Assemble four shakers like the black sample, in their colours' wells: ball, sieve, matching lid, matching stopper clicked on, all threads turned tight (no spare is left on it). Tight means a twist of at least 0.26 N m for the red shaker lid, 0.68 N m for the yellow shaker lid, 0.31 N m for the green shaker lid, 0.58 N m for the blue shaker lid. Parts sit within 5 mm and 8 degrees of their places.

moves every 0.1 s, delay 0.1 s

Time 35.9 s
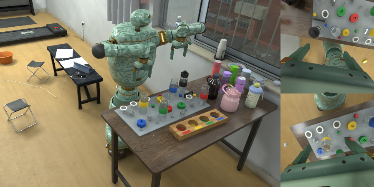C532 R515710631501600500585499553110e447651605 L580691683500600501415500447110e626650736

hold
B501502494
B504508479
R500500500 L500500500 B507515461
R501500500 B510520448
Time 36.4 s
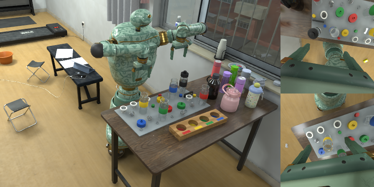C532 R513710630501600500587499550110e445651606 L580691680500600501413500450110e628650733

B511522443
B510520448
B507515462
B503508480
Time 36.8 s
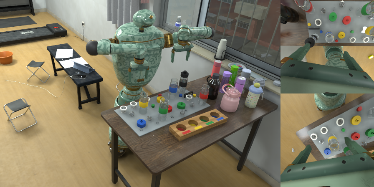C532 R507710628501600500593499536110e436652615 L581692667500600501407500464110e636650713

hold
hold
hold
hold
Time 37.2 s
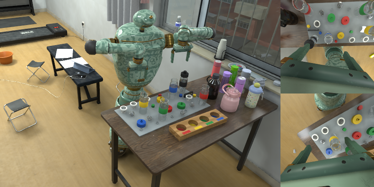C532 R506710628501600500594499534110e434651618 L581691666500600501406500466110e637650708

hold
hold
hold
R501500501501500499500
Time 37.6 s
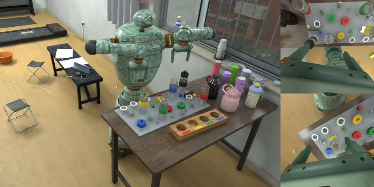C532 R506710628501600500594499534110e434651617 L581691666500600501406500466110e637650708

R503501504503500497500
R506503509506501494500e494508499
R509504514510501491500e492511499
R513504517515502488500e489515499
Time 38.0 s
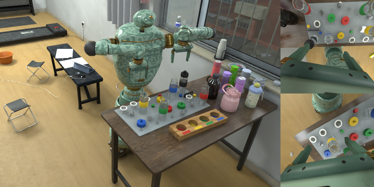C532 R508711631507600506594492533110e433653617 L581691666500600501406500466110e637650708

R518501520518504484500e485521499
R522497522521507480500e482523501
R524491522524510478500e479527502
R526484518527514475500e476529505
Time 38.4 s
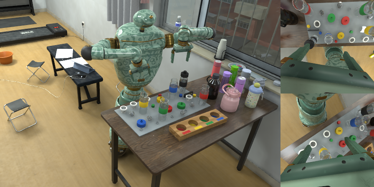C532 R516711639530590531590463521110e428661617 L581691666500600501406500466110e637650708

R527477511529518474500e474531507
R526469500531523473500e472531511
R523465487532528473500e469531515
R516464470532532475500e469528518
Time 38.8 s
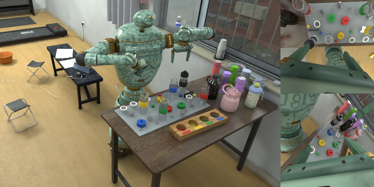C532 R526701642569555548570434475110e418672619 L581691666500600501406500466110e637650708

R508468454532536477500e469526521
R497475440531539479500e471522523
R485485430530541482500
R473497423529543486500
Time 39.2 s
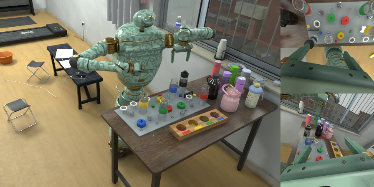C532 R528689622597513519523442421110e406682627 L581692666500600501406500466110e637650708

R462509423528543490500
R452520428526542494500
R445528436524540497500e479502525
R442533447521536499500
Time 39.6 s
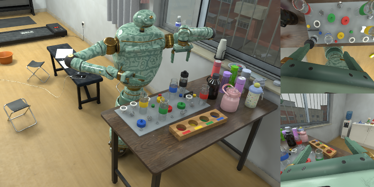C532 R512694591593504463465477409110e395686637 L581691666500600501406500466110e637650708

R441536457518533502500
R444533468515529503500
R450530478513524503500
R459525485511519503500
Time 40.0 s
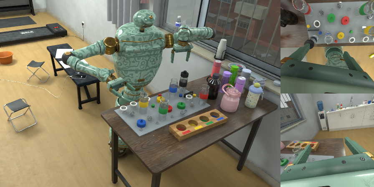C532 R489708575569519430429497429110e389686646 L581692666500600501406500466110e637650708

R469518491508514503500
R480512495505509503500
hold
R497501500
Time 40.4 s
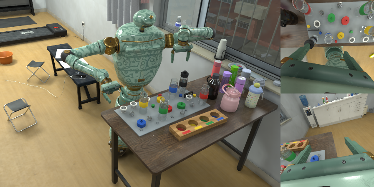C532 R478715571555529422418500442110e386684649 L581691666500600501406500466110e637650708

R499499501500501500500
hold
hold
R501500500 L497503493
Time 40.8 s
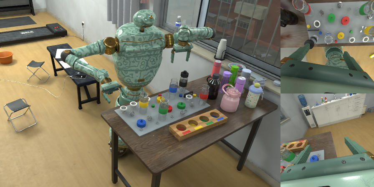C532 R478715571554529421418500443110e386684649 L581691666500600501406500466110e637650708

L492508482
L486514469
L482519461500501500500
L480521456
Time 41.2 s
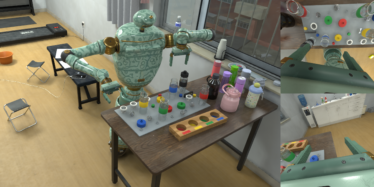C532 R478715571554529421418500443110e386684649 L577696657500600501406500466110e635651701

L480522454
L480522453
L479522453499501500500
L479522453e473520464
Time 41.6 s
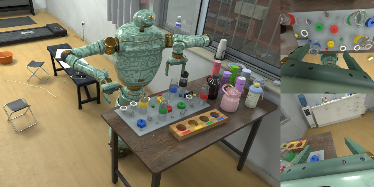C532 R478715571554529421418500443110e386684649 L569705637500600502406501467110e626655684

L479522453e471523466
L479522453
L479522453498501500500
L480522455
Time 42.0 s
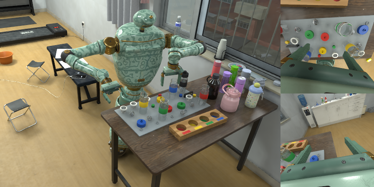C532 R478715571554529421418500443110e386684649 L560715615500600502405501468110e610665666

L481521457499501501500
L484517464
L488513472498500500500
L493507483497500499500
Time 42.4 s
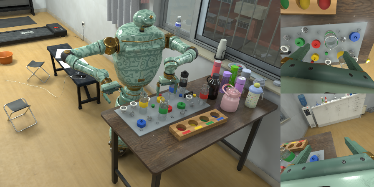C532 R478715571554529421418500443110e386684649 L554723600500600502405500469110e595671657

hold
hold
hold
L500509500500500500478
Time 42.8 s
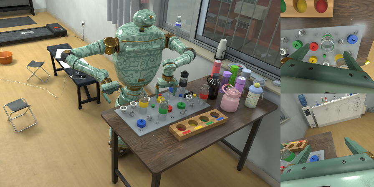C532 R478715571554529421418500443110e386684649 L553723598500600500405501469110e594672657

L500519500
L500529500
L500532500
L500533501
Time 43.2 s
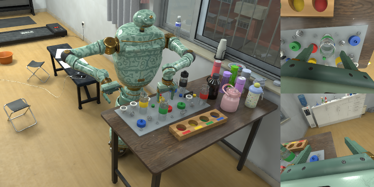C532 R478715571554529421418500443110e386684649 L553732598501600501405501469088e594676657

L500530501
L500524500
L500517500
L500509501
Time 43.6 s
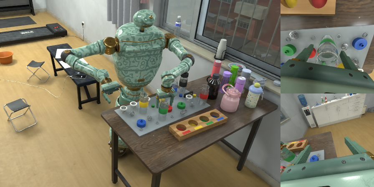C532 R478715571554529421418500443110e386684649 L553744598500600501405501469088e593684657

L500503501
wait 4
L500498501
hold
hold
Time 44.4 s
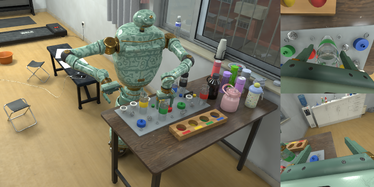C532 R478715571554529421418500443110e386684649 L553745598500600500405501469088e593685657

hold
L500500500500500500460
L500500500500500500460
L500499501500500500460
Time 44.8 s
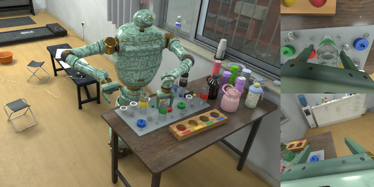C532 R478715571554529421418500443110e386684649 L553745598500600500405501469073e593685657

L500499501500500500490
L500499501499500500490
L500499500499500500490
L500500500500500500500
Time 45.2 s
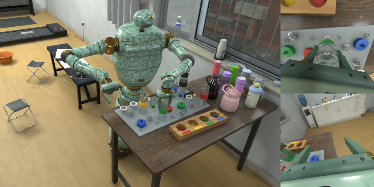C532 R478715571554529421418500443110e386684649 L553745598500600500405500469061e594685657

hold
hold
L500499501
hold
hold
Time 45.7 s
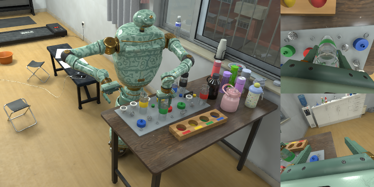C532 R478715571554529421418500443110e386684649 L553745598501600500405501469061e594685657

hold
L500487501
L501474501
L509462500
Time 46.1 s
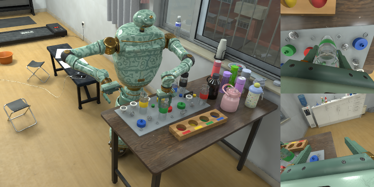C532 R478715571554529421418500443110e386684649 L553740598500600500405500469061e594682657

L519460499
L534469497
L546482496
L553492495
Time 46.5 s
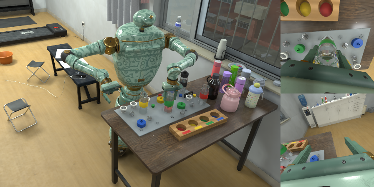C532 R478715571554529421418500443110e386684649 L563729597500600500405500469061e599676659

L554496495
L555499495500500500500
L555499495
L554499496
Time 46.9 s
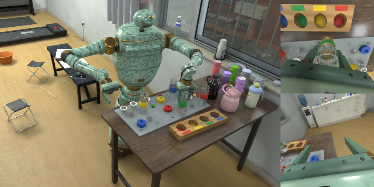C532 R478715571554529421418500443110e386684649 L586727595500600500405500469061e607676663

L553499496
L554499496
L554499495
L551499495
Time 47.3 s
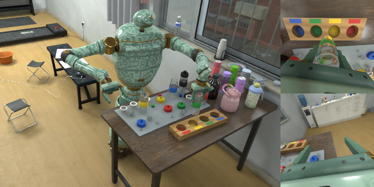C532 R478715571554529421418500443110e386684649 L608727594500600500405500469061e611677666

L545501496
L530509498
L514516499
L503512499
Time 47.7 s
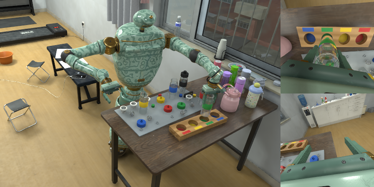C532 R478715571554529421418500443110e386684649 L624730593500600500405500469061e607677663

hold
R499499501 L499499500
hold
hold
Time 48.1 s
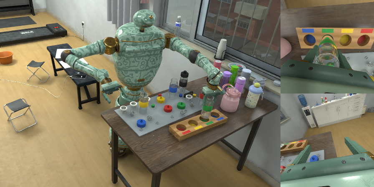C532 R478715571554529421418500443110e386684649 L625732592500600500405500469061e606678662

L499501501
L497503502
L498505502
L499505501
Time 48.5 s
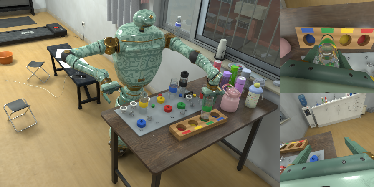C532 R478715571554529421418500443110e386684649 L624733593501600500405501469061e607679663

L500505500
L499505500
L500505501
L500505501
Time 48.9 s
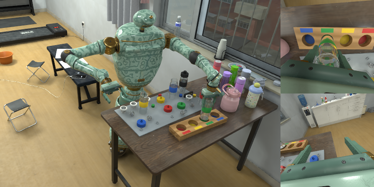C532 R478715571554529421418500443110e386684649 L624736593500600500405500469061e607680663

L500505500
L500505500
L500505501
L500505501
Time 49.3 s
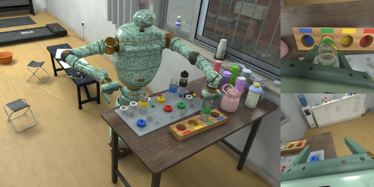C532 R478715571554529421418500443110e386684649 L624738593500600500405500469061e607681663

L500505500
L499505500
L500505501
L501505501
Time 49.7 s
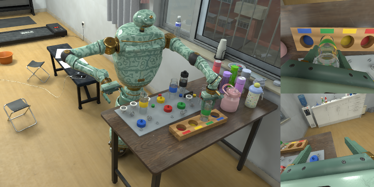C532 R478715571554529421418500443110e386684649 L624740593500600500405500469061e606683663

L500505501
L499505500
L500505500
L500505500
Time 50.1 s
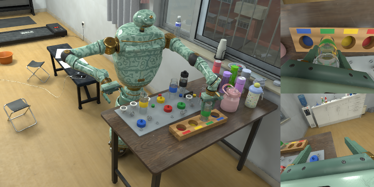C532 R478715571554529421418500443110e386684649 L624743593500600500405500469061e606684663

L500505501
L500504501
L500503501
hold
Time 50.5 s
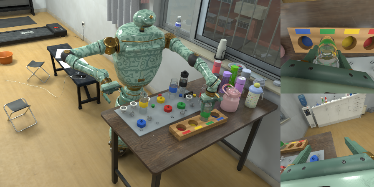C532 R478715571554529421418500443110e386684649 L624745593501600500405500469061e606685663

L500499500
hold
hold
hold
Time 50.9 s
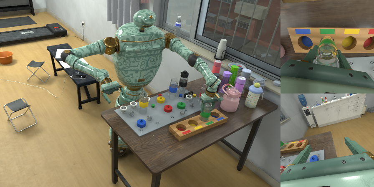C532 R478715571554529421418500443110e386684649 L624745593500600500405500469061e606685663

hold
hold
L500500501500500500523
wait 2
L500499500
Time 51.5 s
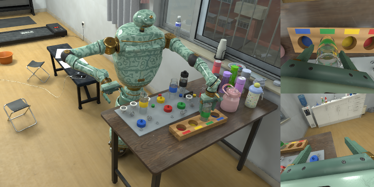C532 R478715571554529421418500443110e386684649 L624745593500600500405500469084e606685663

hold
hold
hold
L500486500500500500504
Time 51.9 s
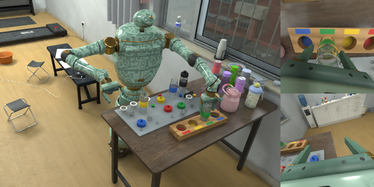C532 R478715571554529421418500443110e386684649 L624745593500600500405500469084e605685663

L500471501
L498456503
L496450508
L490454517
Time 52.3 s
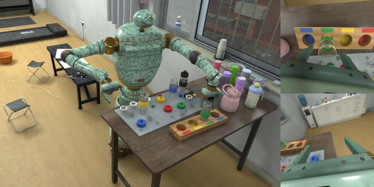C532 R478715571554529421418500443110e386684649 L623732593501600500405500469088e608680664

L484463527
L478477538e539491533
L473491546e538494538
L470501551
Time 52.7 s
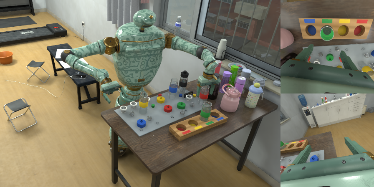C532 R478715571554529421418500443110e386684649 L616719605501600499405501469088e621675674

L469504552
L469505552
L469505552
L469505551
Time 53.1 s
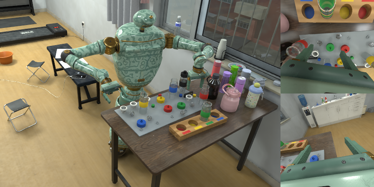C532 R478715571554529421418500443110e386684649 L603720626501600499405501469088e633674689

L469505552
L469506552
L469506552
L470505550
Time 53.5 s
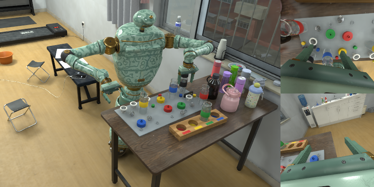C532 R478715571554529421418500443110e386684649 L590722647501600499405500469088e638673699

L471505548e503500508
L475504540501500500500
L481503532
L488502519
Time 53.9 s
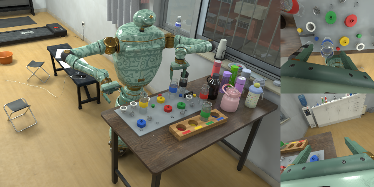C532 R478715571554529421418500443110e386684649 L579724664501600499405501469088e640672702

L495501508
hold
hold
L499513501
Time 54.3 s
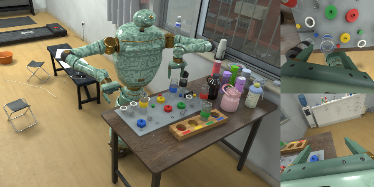C532 R478715571554529421418500443110e386684649 L577724667501600500405501469088e640671702

L500527502
L500538502
L501540501
L500534501
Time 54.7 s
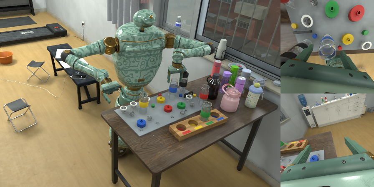C532 R478715571554529421418500443110e386684649 L577736668500600501405501469088e640677702

L500525500
L500514500
hold
hold
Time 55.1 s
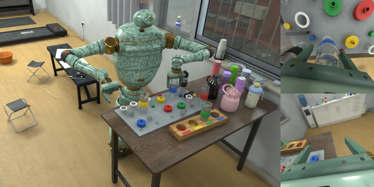C532 R478715571554529421418500443110e386684649 L577745668500600500405501469088e640685702

hold
L499499500500500500460
L500499500500500500460
L500500501500500500460
L500500501500500500490
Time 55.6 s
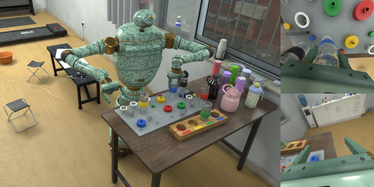C532 R478715571554529421418500443110e386684649 L577745668500600500405500469061e640685702

L500500501500500500490
L500500500500500500490
hold
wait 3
L500487500
